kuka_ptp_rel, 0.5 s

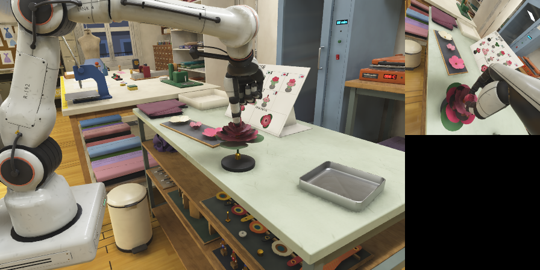R joints 6 14 89 15 80 -105, 631 73 164, 1 0 -100, 43 90 0, 10, tips 21 44 176, 22 86 179, 9 64 89, -14 61 79, -31 59 72. Torso joints 405. Base. Camera 364 -680 398, 19 92 -34, 97 -22 -6

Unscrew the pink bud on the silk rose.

PTP_REL {A1 -1.84, A2 16.72, A3 -24.05, A4 -22.60, A5 40.85, A6 -47.15}
GRIP(0.0)
SET_thumb({thumb_x -0.5, thumb_y -6.2, thumb_z 2.0})
SET_index({index_x -1.8, index_y 9.0, index_z 3.0})
